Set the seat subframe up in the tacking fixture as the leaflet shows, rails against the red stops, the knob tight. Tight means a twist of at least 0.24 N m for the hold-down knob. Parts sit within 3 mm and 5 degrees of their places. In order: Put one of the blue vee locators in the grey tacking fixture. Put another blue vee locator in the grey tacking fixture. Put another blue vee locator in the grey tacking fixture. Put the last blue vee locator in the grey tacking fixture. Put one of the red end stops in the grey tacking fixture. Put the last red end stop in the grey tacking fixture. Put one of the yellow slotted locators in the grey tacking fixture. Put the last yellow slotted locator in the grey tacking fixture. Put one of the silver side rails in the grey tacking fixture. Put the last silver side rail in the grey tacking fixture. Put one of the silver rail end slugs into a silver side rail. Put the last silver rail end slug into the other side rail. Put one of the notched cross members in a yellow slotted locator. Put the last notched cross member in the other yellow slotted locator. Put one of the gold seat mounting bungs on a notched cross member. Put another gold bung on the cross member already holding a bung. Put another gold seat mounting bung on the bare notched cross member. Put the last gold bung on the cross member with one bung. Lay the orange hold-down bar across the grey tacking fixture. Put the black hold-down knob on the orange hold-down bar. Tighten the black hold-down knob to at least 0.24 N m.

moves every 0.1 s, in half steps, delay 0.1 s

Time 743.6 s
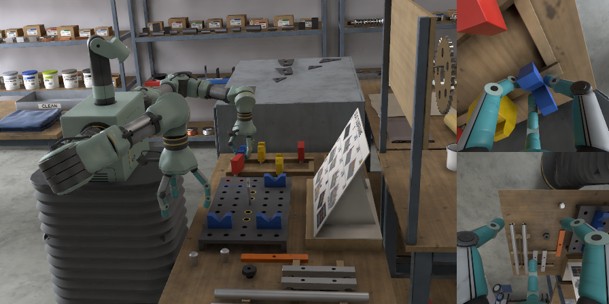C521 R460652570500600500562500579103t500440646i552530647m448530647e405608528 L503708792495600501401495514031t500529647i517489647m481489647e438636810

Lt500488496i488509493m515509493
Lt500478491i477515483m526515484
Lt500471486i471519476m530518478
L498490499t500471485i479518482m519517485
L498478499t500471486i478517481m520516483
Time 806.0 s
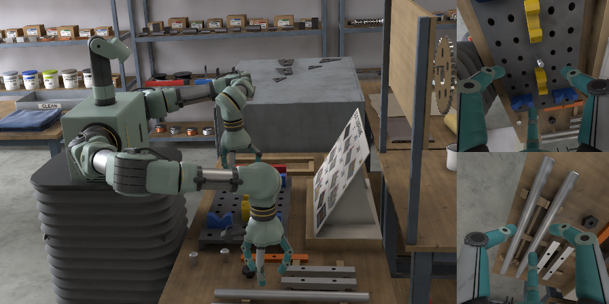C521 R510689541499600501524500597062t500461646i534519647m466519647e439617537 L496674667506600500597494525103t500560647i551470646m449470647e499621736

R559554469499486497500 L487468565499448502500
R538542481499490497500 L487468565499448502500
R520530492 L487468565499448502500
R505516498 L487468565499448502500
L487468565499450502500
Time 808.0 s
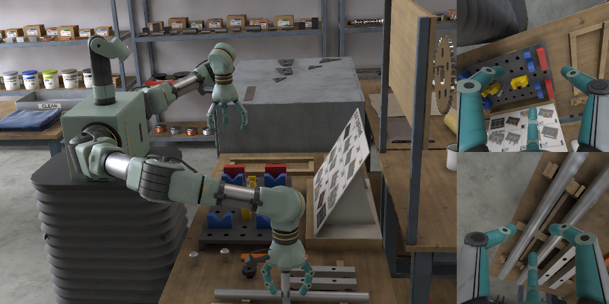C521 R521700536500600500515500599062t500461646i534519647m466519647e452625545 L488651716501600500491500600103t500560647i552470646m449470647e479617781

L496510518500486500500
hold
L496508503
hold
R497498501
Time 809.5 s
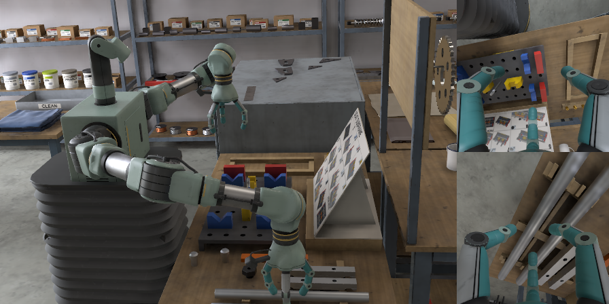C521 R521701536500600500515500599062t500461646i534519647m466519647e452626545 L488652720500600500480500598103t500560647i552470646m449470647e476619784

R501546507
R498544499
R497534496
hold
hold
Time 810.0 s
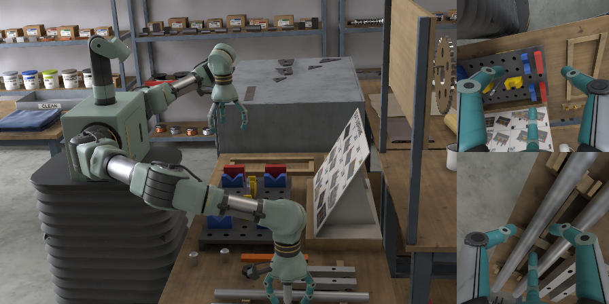C521 R522709537500600500515500599062t500461646i534519647m466519647e453630546 L488652720500600500480500598103t500560647i552470646m449470647e476619784

R497500501
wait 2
Rt500513502i491495500m509495500
Rt500514501
Rt500519498
Rt500521495
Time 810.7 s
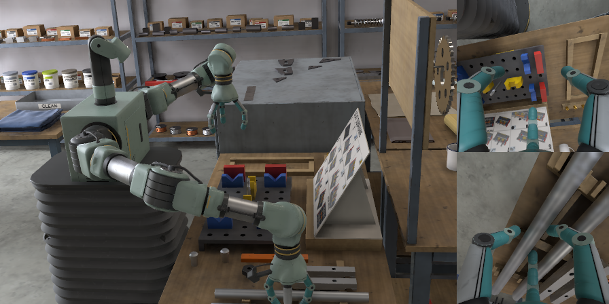C521 R521710536500600500515500599051t500468648i530517647m470517647e454631546 L488652720500600500480500598103t500560647i552470646m449470647e476619784

Rt500520494
Rt500520494i498498500m502498500
Rt500521492i498496499m503495499
Ri497492498m503492498
Ri496489497m504489497
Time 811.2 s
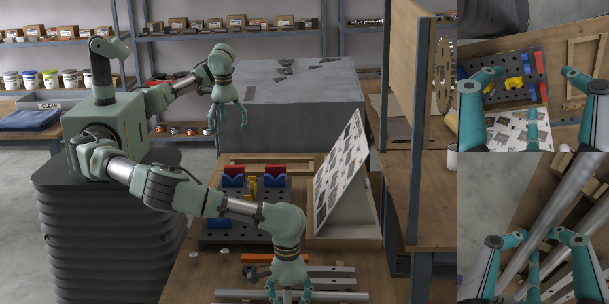C521 R521710535500600499515501599037t500482648i525518647m475518647e453631546 L488652720500600500480500598103t500560647i552470646m449470647e476619784

Ri496486496m505485496
Ri496484496m505483495
hold
hold
hold
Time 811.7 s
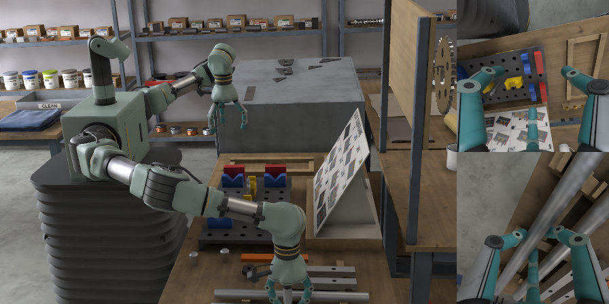C521 R521710536500600499515501599036t500480649i525515647m475515646e454631546 L488652720500600500480500598103t500560647i552470646m449470647e476619784

R497484505
R499468506
R497438510
R497408516500496500500
R490384531500492500500
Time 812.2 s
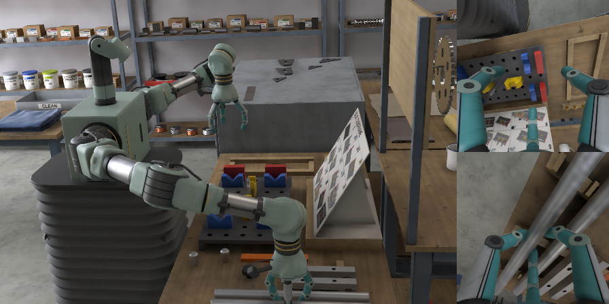C521 R522706537500600500514500599036t500480649i525515647m475515646e453630546 L488652720500600500480500598103t500560647i552470646m449470647e476619784

R486372553500484500500
R479380581500476500500e485424499
R475398603500470500500e488432503
R471424621500464500500e492444507
R469444634500460500500e501458512
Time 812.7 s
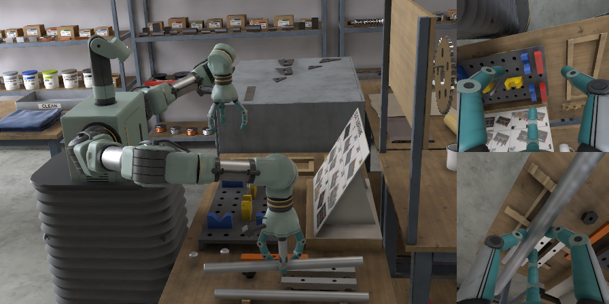C521 R519684550501600500501500600036t500480649i525515647m475515646e449615544 L488652720500600500480500598103t500560647i552470646m449470647e476619784

R469458640500458500500e509466518
R469466643502456501500e521470526
R473470645502456501500
R476472644502454501500
R479476645500454500500
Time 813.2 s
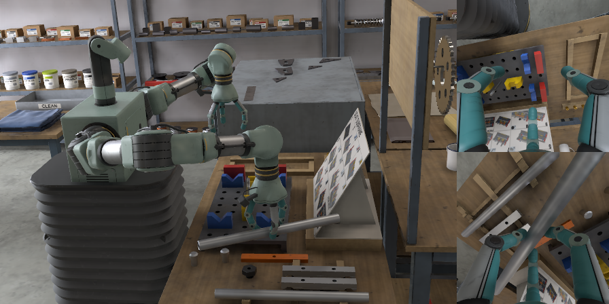C521 R513677578501600500471500596036t500480649i525515647m475515646e449608547 L488652720500600500480500598103t500560647i552470646m449470647e476619784

R484480645500452500500
R487484647500452500500
R492488647500450500500
R497490645500450500500
R503494643500450500500
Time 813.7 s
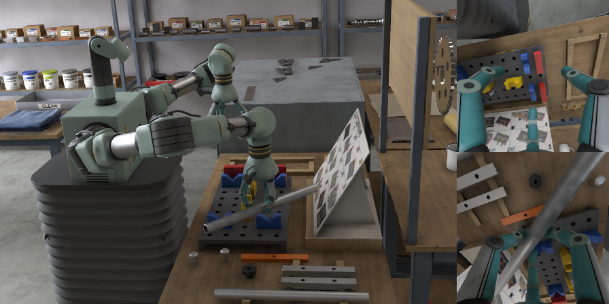C521 R511674604500600499444501583036t500480649i525515647m475515646e459604558 L488652720500600500480500598103t500560647i552470646m449470647e476619784

R505496642502450501500
R509500639502450501500
R512504637502450501500
R516508634500450500500
R520510634500450500500
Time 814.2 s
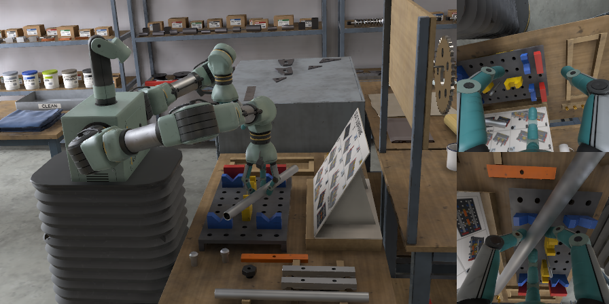C521 R513675636500600499417500555036t500480649i525515647m475515646e472603577 L488652720500600500480500598103t500560647i552470646m449470647e476619784

R524512631501450498500
R526516626501450498500
R526520617501454498500
R520532594501462498500
R515544567501474498500
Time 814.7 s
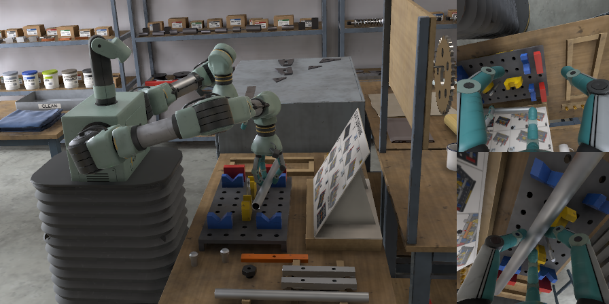C521 R519680662500600499403500524036t500480649i525515647m475515646e481606601 L488652720500600500480500598103t500560647i552470646m449470647e476619784

R507544537501484498500
R501534516
R498518504
hold
hold
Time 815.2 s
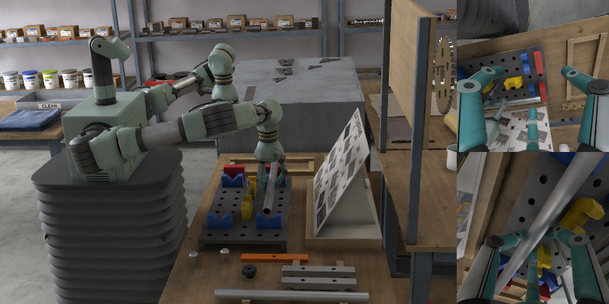C521 R521688668500600499401500515036t500480649i525515647m475515646e483613611 L488652720500600500480500598103t500560647i552470646m449470647e476619784

hold
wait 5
R495492496
hold
hold
hold
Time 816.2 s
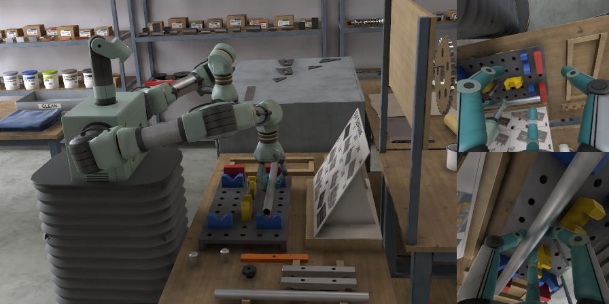C521 R521688668500600499401500515036t500480649i525515647m475515646e483613610 L488652720500600500480500598103t500560647i552470646m449470647e476619784

hold
R497496496
R497502496
R496506494502500501500
R496508494
R495508496
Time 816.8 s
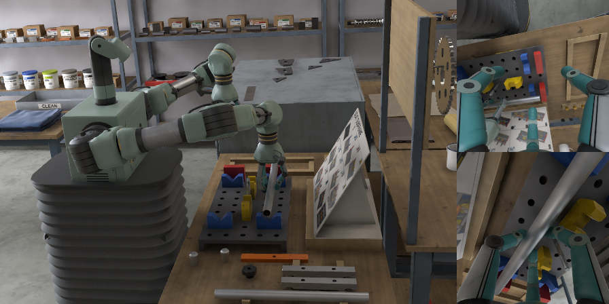C521 R521689668500600500401500515036t500480649i525515647m475515646e483613610 L488652720500600500480500598103t500560647i552470646m449470647e476619784

R496508498
R496510498
R498508499
R498508499
R498508499
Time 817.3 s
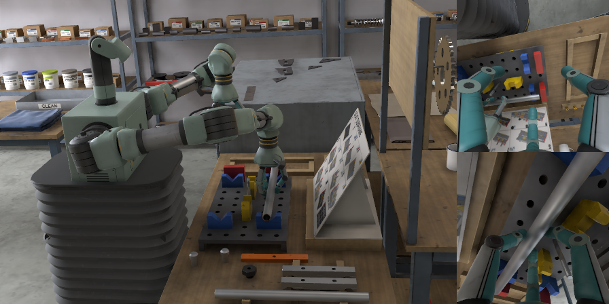C521 R520692668500600500401500515036t500480649i525515647m475515646e484615609 L488652720500600500480500598103t500560647i552470646m449470647e476619784

R497508501
R497508501
R497508501
R497508501
R497508501
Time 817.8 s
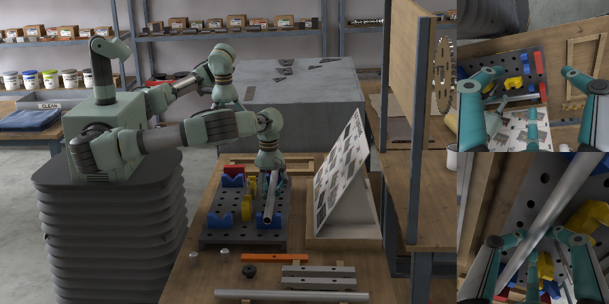C521 R521695668500600500401500515036t500480649i525515647m475515646e484617610 L488652720500600500480500598103t500560647i552470646m449470647e476619784

R497506501
R497506501
hold
hold
hold
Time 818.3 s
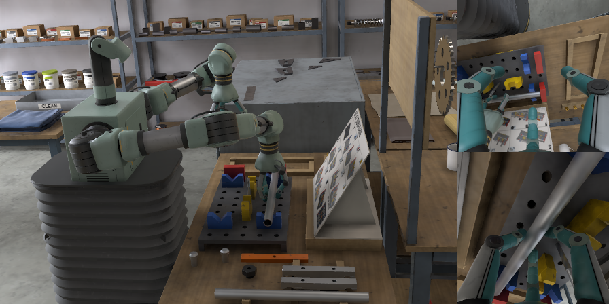C521 R521696668500600500401500515036t500480649i525514646m475515646e484619610 L488652720500600500480500598103t500560647i552470646m449470647e476619784

hold
hold
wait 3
R496498500
hold
R496498503
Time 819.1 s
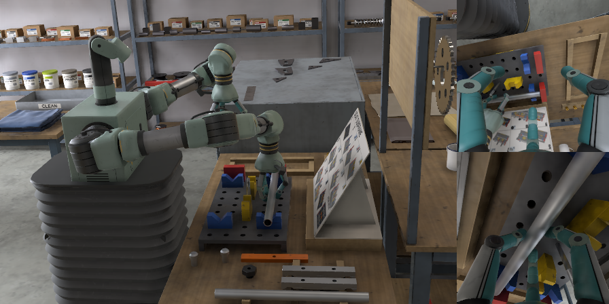C521 R521697668500600500401500515035t500480649i525514646m475514646e484619610 L488652720500600500480500598103t500560647i552470646m449470647e476619784

hold
R496498503
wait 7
R497496501
R496496503
R498496504
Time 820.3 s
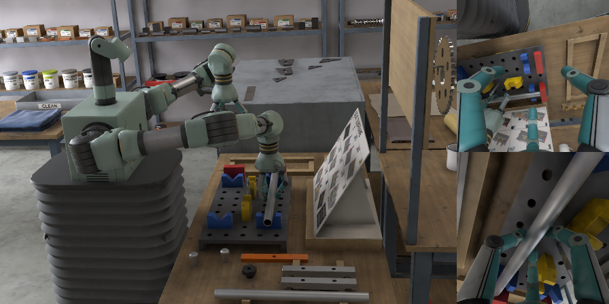C521 R521697669500600500401500515035t500480649i525514646m476514646e484619611 L488652720500600500480500598103t500560647i552470646m449470647e476619784

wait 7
R497498501t500511496i499500500m500500501
Rt500499500i499500500m501500500
Rt500498500i501500500m499500500
R496496500t500497500i503500500m497500500
Rt500497500i504501500m495501500
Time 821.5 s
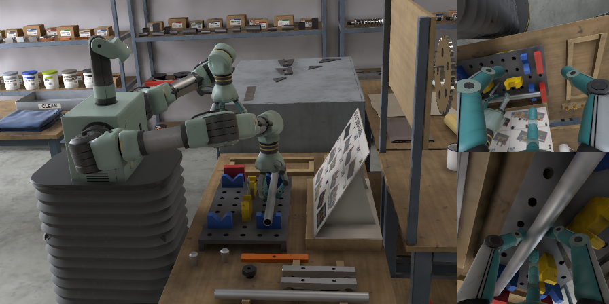C521 R521697669500600500401500515037t500479649i525516647m476516646e484619612 L488652720500600500480500598103t500560647i552470646m449470647e476619784

R497492496t500490498i507503500m492503500
R498482495t500480497i513507500m486508500
R499468488501502498500i512507500m487507500
R499452464501512498500t500490499i507504500m493504500
R499444433500524500500t500498500i500501500m499500500
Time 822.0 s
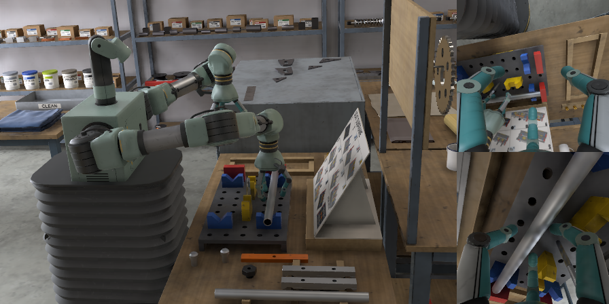C521 R521696669500600500401500515063t500463647i535520647m465520646e484618611 L488652720500600500480500598103t500560647i552470646m449470647e476619784

R498450402500536500500i497499500m503498500
R500464380500544500500
R499476371500548500500
R501482368499550502500
R500486369499550502500
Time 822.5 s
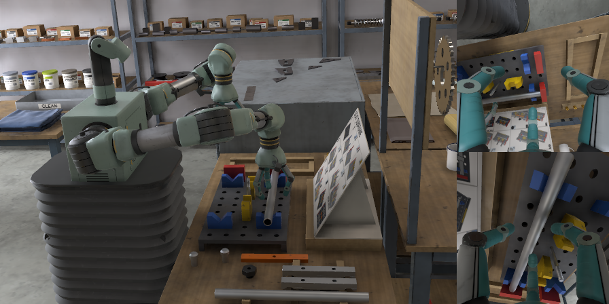C521 R521687651501600500407500537069t500458647i537521647m463521646e481612595 L488652720500600500480500598103t500560647i552470646m449470647e476619784

R500490369499550502500
R500494369500550500500
R499496367500550500500
R499500367500550500500
R501502368500550500500
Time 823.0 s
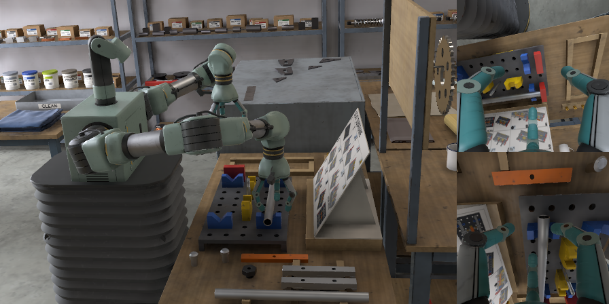C521 R522685625500600500426500567069t500458647i537521647m463521646e473611575 L488652720500600500480500598103t500560647i552470646m449470647e476619784

R500506369500550500500
R500510369500550500500
R500512369499548502500e461514443
R500516369499548502500e465512452
R500518369499550502500
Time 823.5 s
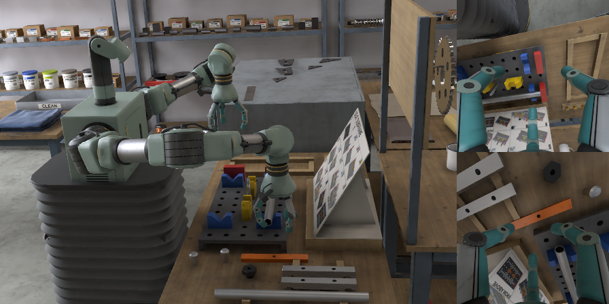C521 R522687599500600501453499589069t500458647i537521647m463521646e464613560 L488652720500600500480500598103t500560647i552470646m449470647e476619784

R500522369498550499500
R500526369498550499500
R500528369498548499500
R499528371500548500500
R499530377500546500500
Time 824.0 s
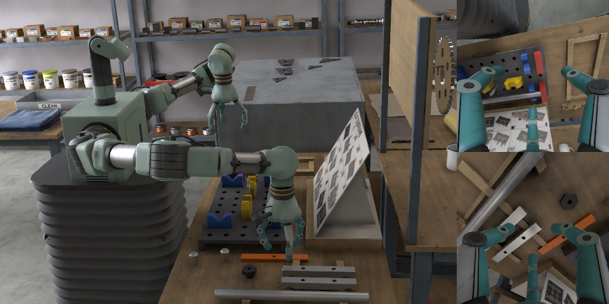C521 R523692572500600500486500599069t500458647i536521647m463521646e457617551 L488652720500600500480500598103t500560647i552470646m449470647e476619784

R499530395498540499500
R498530415498532499500
R499528446498522499500
R499524471
R498516490
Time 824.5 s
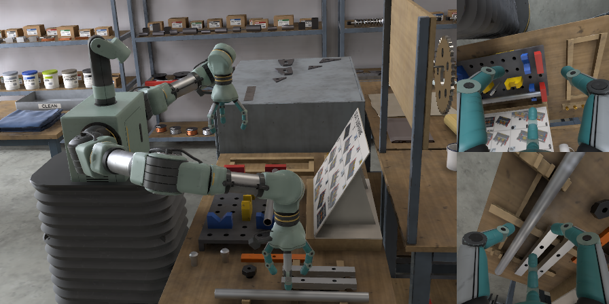C521 R523698552500600500513500599069t500458647i536521647m463521646e454623547 L488652720500600500480500598103t500560647i552470646m449470647e476619784

hold
hold
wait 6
R498496504
hold
hold
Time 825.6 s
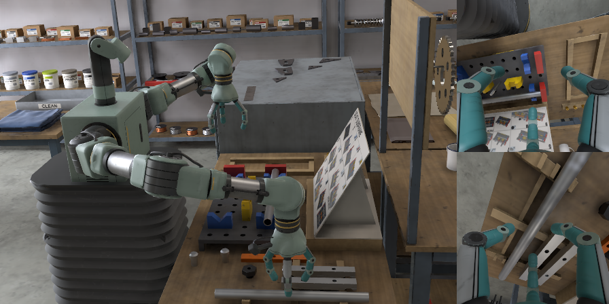C521 R523700550500600500515500599069t500458647i536521647m463521646e454624547 L488652720500600500480500598103t500560647i552470646m449470647e476619784

hold
R496498503
hold
hold
R500508504t500503499i496498499m503498499
R503522508t500512498i486491497m514492497
